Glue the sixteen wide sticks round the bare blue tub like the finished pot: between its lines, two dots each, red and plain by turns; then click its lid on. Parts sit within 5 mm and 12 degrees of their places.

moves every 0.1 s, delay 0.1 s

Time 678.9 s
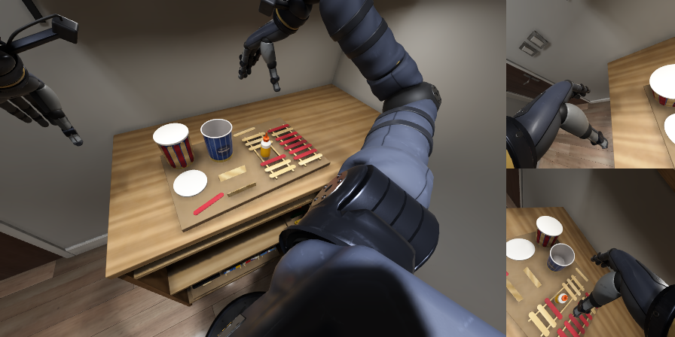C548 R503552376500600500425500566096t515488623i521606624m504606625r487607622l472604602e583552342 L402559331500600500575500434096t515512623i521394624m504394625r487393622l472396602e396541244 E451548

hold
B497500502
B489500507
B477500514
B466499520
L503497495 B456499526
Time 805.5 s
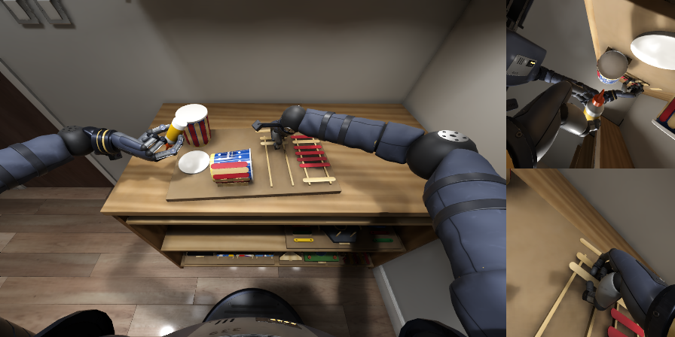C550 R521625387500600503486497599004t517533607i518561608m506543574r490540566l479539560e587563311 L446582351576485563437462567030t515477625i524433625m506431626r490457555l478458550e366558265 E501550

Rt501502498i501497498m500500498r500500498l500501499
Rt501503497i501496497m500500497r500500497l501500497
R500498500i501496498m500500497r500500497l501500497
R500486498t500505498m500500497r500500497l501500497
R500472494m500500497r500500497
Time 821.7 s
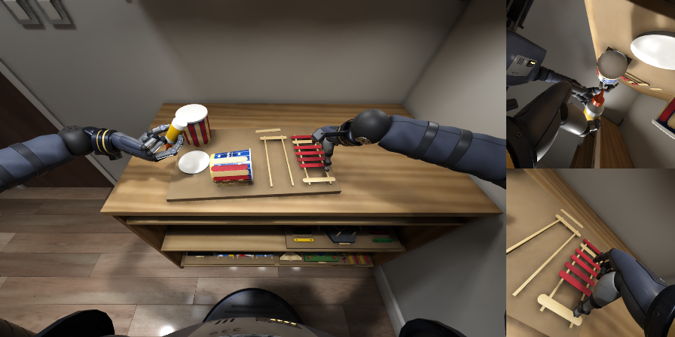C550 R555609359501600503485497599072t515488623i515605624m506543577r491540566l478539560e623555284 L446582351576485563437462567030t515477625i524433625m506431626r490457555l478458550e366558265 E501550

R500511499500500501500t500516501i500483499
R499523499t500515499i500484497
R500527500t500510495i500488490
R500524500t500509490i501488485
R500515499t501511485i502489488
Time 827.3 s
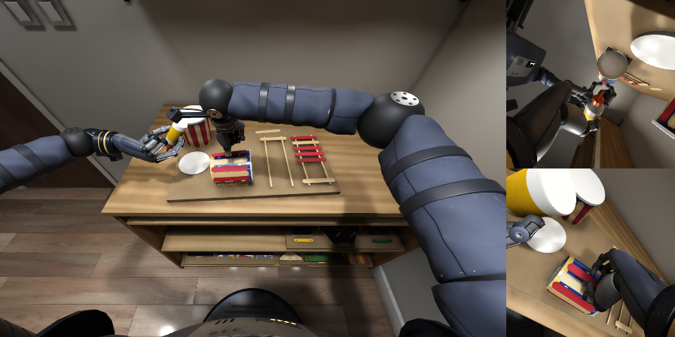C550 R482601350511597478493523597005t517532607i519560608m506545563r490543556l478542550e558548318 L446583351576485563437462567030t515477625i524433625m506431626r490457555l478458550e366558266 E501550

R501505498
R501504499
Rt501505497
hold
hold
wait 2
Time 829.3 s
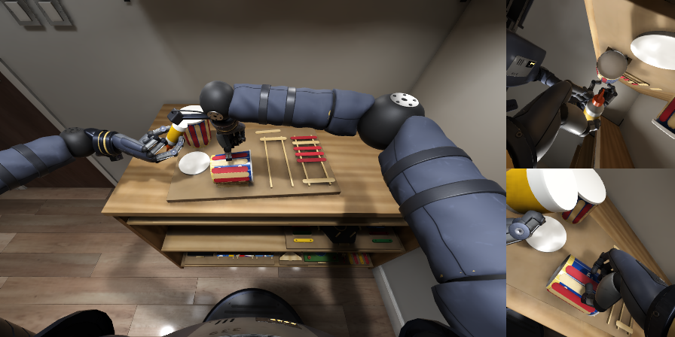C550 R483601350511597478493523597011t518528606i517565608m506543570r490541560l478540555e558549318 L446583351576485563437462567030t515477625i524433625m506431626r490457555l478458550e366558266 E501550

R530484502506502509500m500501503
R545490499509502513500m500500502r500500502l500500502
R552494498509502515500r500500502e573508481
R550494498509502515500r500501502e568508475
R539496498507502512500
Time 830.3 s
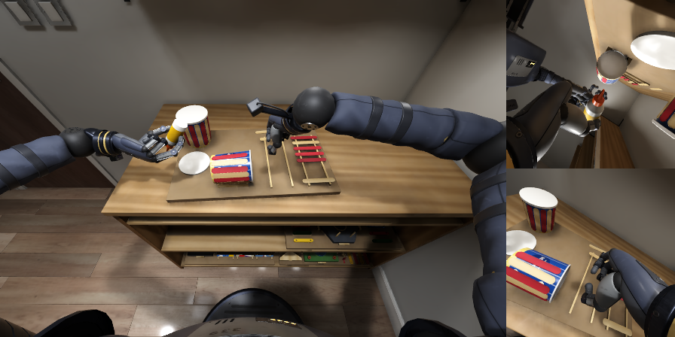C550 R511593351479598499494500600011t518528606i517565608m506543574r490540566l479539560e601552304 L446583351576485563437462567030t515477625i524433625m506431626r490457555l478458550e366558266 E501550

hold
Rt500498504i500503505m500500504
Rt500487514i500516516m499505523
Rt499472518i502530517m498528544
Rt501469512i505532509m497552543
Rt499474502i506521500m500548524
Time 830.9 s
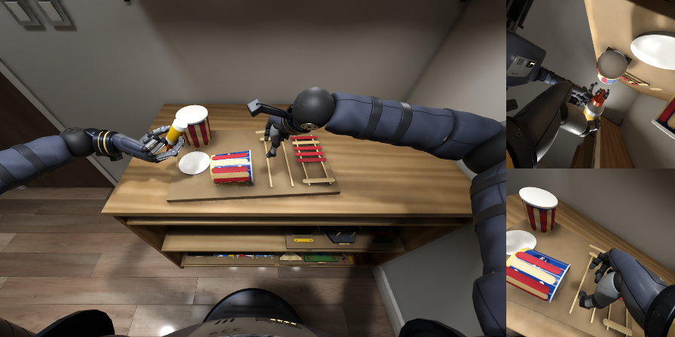C550 R511593351479598499494500600038t518514621i517584624m505550602r490540566l479539560e601552305 L446583351576485563437462567030t515477625i524433625m506431626r490457555l478458550e366558266 E501550

Rt498487498m503535505
Rt497494498i502503499m503517500
hold
hold
R501500501495503502500t500508501i500493501m500496499
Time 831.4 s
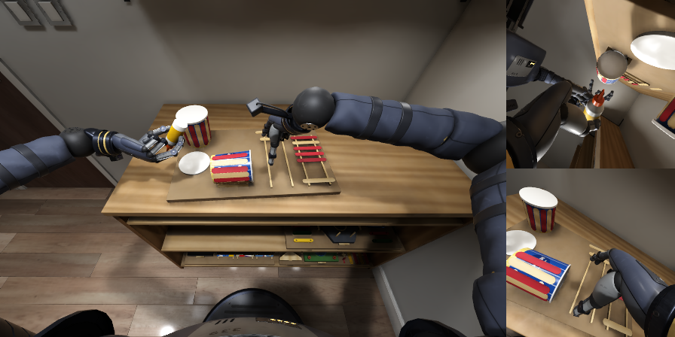C550 R511593351479598499494500600096t515488623i523605624m507606626r490540566l479539560e601552305 L446583351576485563437462567030t515477625i524433625m506431626r490457555l478458550e366558266 E501550

R501501502489507505500t500517501i500484501m500488499
R502501502484509507500t500515501i500486501m500488500
R502501502481511508500t500513500i500488500m500487500
R502502502480512509500t500514500i500488500m500487500
R502502502479512509500t500514500i500489500m500488500
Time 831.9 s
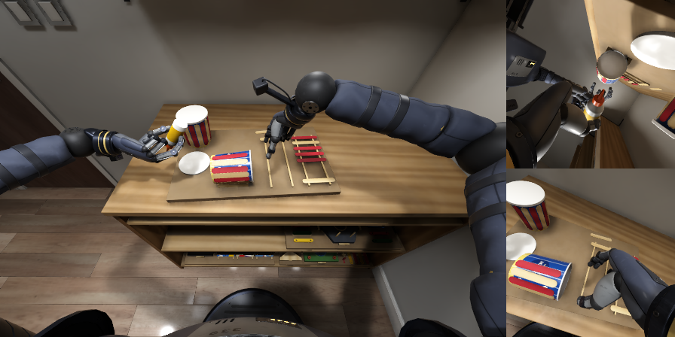C550 R512594351467592478508526596066t515508624i523586626m507590625r490540566l479539560e600554305 L446583351576485563437462567030t515477625i524433625m506431626r490457555l478458550e366558266 E501550

R502502502479511509500t500512500i500489500m500488500
R502502501480511508500t500510500i500488500m500488500e498503501
R503502501480512508500t500503500i500495500m500488500
R503502501479512509500t500502500i500495500m500495500
R503503501479512509500t500499500i500498500m500501500
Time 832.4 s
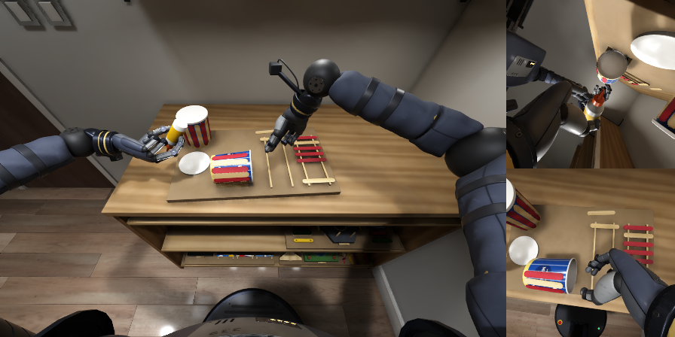C550 R512594351445571456520563575033t515523624i523571626m507570625r490540566l479539560e599557306 L446583351576485563437462567030t515477625i524433625m506431626r490457555l478458550e366558266 E501550

R502503501480512509500t500505499i500495499m500499499r500500499l500500499
R502504500480512509500t500502500i500499500m500498500r500501500l501500500
R502503500480511509500t500503500i500499500r500500499l500500499
R502503500479511508500t500500501i500501500r500500501l500500501
R502504499479512508500m500499500
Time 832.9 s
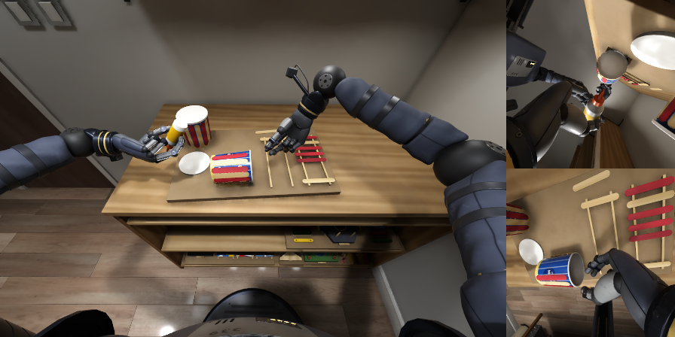C550 R512595351425540448520589540027t515526624i523567625m507569625r490540566l479539559e598563306 L446583351576485563437462567030t515477625i524433625m506431626r490457555l478458550e366558266 E501550

R502504499479512509500t500499500
R501504499480512509500
R496507498481511509500
R490511498483510508500e497514498
R484513498489506504500
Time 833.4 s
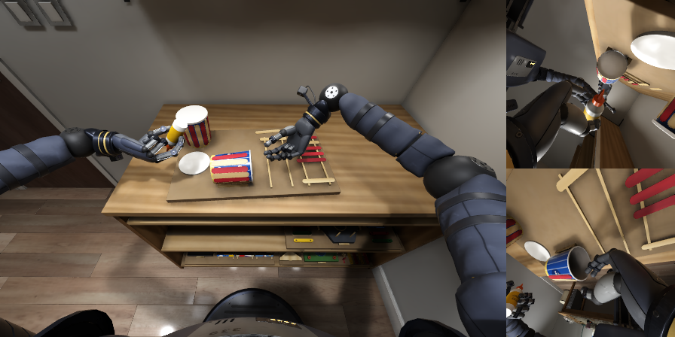C550 R511597351410508457509600500028t515525625i523568625m506568625r490540567l479539560e597572304 L446583351576485563437462567030t515477625i524433625m506431626r490457555l478458550e366558266 E501550

R482512498496502501500
R488507499
hold
R501500500r500500499
hold
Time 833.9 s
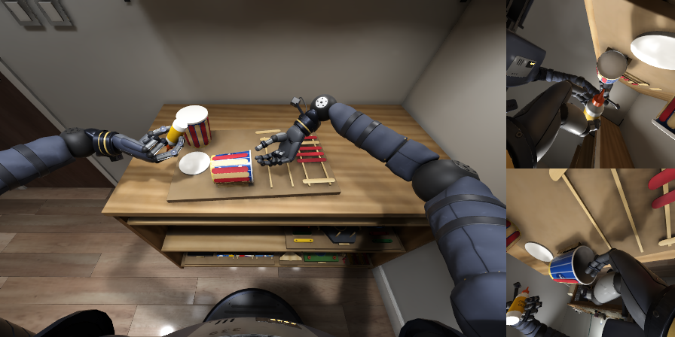C550 R505601350408503460507600493028t515525624i523568625m506568625r490540567l479539560e594575305 L446583351576485563437462567030t515477625i524433625m506431626r490457555l478458550e366558266 E501550

hold
hold
R487500499
R475501498
R473501498
R478501498t500505500i500497500m500496500
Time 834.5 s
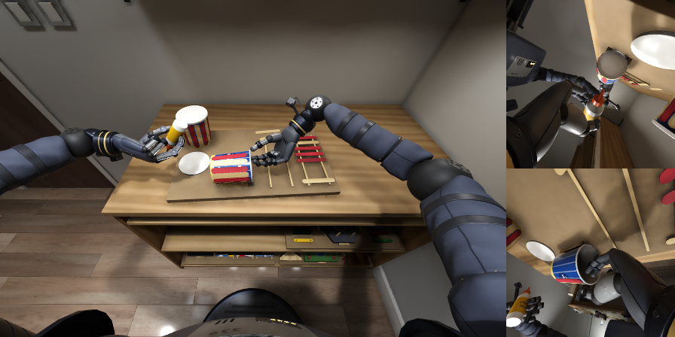C550 R500601350408503460507600493028t515525624i523568625m506568625r490540566l479539560e591576306 L446583351576486563437462567030t515477625i524433625m506431626r490457555l478458550e366558266 E501550

R487500499i500496500
Rt500505500i500496500m500495500
Rt500505500i500496500m500495500
Rt500504500i500496500m500495500
Rt500505500i500496500m500495500
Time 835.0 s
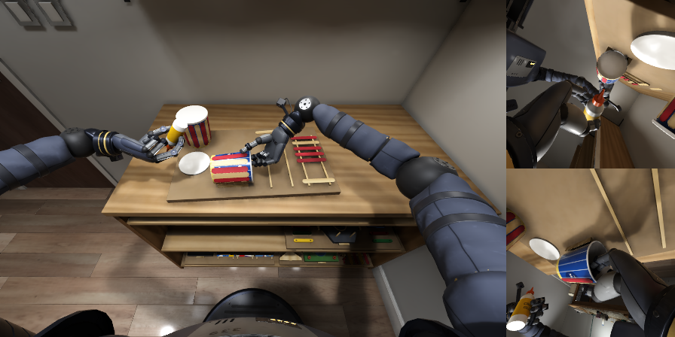C550 R494601349408503460507600493017t515531625i523563625m506562625r490540566l479539560e588576308 L446583351576485563437462567030t515477625i524433625m506431626r490457555l478458550e366558266 E501550

Rt500505500i500495500m500495500
Rt500505500i500495500m500495500
Rt500505500i500495500m500495500
Rt500505500i500495500m500495500
R500498499501500501500t500500499i500495500m500500499
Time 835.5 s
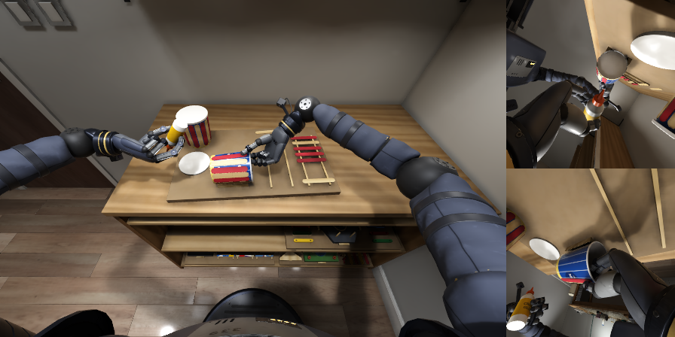C550 R494601349408503460507600493003t515538625i524556626m507555626r490540566l479539560e588576308 L446583351576485563437462567030t515477625i524433625m506431626r490457555l478458550e366558266 E501550

R500491498504501500500t500505498i500498499m499497498l500500499
R500485496508501500500t501512496i499496498m499495497r500500498l500500498
R501488493515500499500t502519493i498495497m499492496r500500497l501500497
R501495490522500499500t502519493i498493497m500492496r500500497e522492491
R501499489525500499500m500491496r500500497l501501497
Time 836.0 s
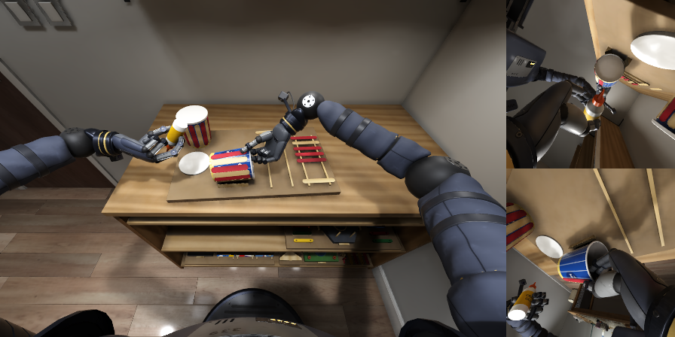C550 R494597348408509462507600506000t515539624i524554625m506554625r490540564l479539558e592574306 L446583351576485563437462567030t515477625i524433625m506431626r490457555l478458550e366558266 E501550

R501501489525500499500i498491497r500500497
R501503489524501499500r500500497l500500498
R501503489524501499500r500500497l500500498
R501504489524501498500
R501505489524500498500r500501498l500501498
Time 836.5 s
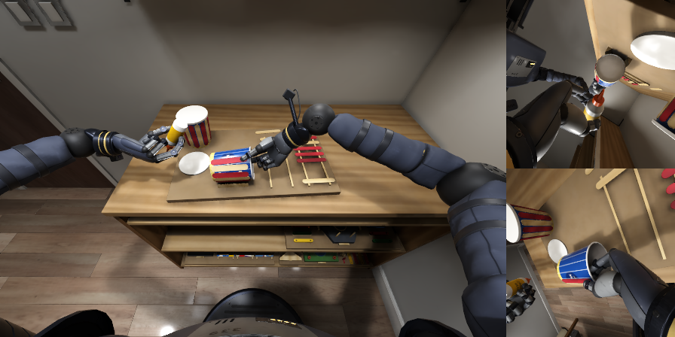C550 R494599342408527471509586551000t516540624i523554626m507554625r490540560l479540554e604572300 L446583351576485563437462568030t515477625i524433625m506431626r490457555l478458550e366558266 E501550

R501506489524500499500
R501507490524500499500
R501505493520501499500r499501498l500501499
R500504495514501500500
R500502498507500500500
